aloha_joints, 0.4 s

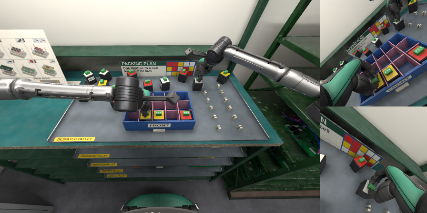R joints 82 40 -78 78 51 -66 51, 658 -216 81, -1 -1 -100, 99 -14 -1, 13, tips 15 32 124, 24 59 125, 6 59 125, -10 40 66, -21 39 60. L joints 96 41 -98 130 46 -84 92, 421 51 92, 2 1 -100, -100 3 -2, 8, tips 14 -35 124, 23 -59 125, 5 -58 126, -10 -43 56, -22 -42 51. Torso joints 269. Base. Head -1 43. Camera 125 -1 460, 66 -1 -75, -1 -100 0
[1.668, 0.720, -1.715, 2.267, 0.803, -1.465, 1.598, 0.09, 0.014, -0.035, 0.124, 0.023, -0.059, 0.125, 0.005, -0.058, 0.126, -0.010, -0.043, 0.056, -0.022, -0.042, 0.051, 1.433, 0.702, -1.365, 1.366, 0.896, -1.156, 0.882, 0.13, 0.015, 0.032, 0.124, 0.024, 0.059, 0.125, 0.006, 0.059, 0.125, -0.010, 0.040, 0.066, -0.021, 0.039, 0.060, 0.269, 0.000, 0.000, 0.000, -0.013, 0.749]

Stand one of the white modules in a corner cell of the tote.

[1.658, 0.716, -1.724, 2.263, 0.786, -1.461, 1.605, 0.00, 0.016, -0.057, 0.115, 0.021, -0.048, 0.120, 0.006, -0.047, 0.120, -0.010, -0.043, 0.056, -0.021, -0.041, 0.051, 1.438, 0.700, -1.362, 1.365, 0.901, -1.162, 0.877, 0.00, 0.017, 0.048, 0.119, 0.022, 0.052, 0.123, 0.006, 0.051, 0.122, -0.010, 0.040, 0.063, -0.021, 0.039, 0.057, 0.269, 0.000, 0.000, 0.000, -0.013, 0.748]
